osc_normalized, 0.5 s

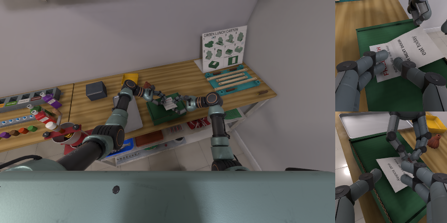R 529 -43 133, 27 78 -56, 96 -14 26, 29, tips 0 -24 146, 12 23 147, -12 22 147. L 594 25 99, 4 -84 -55, -100 -3 -2, 10, tips 0 12 145, 12 -12 146, -12 -17 148. Base. Head 0 58. Camera 116 0 729, 53 0 -85, 0 -100 0

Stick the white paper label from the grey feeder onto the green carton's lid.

[0.255, 0.069, -0.080, 0.098, 0.356, -0.110, 0.54, 0.000, 0.000, 0.000, 0.000, 0.000, 0.000, 0.000, 0.000, 0.000, 0.000, 0.000, 0.000, 0.000, 0.000, 0.000, 0.70, 0.000, 0.000, 0.000, 0.000, 0.000, 0.000, 0.000, 0.039, -0.002, 0.000, 0.000, 0.000, 0.000, 0.000]
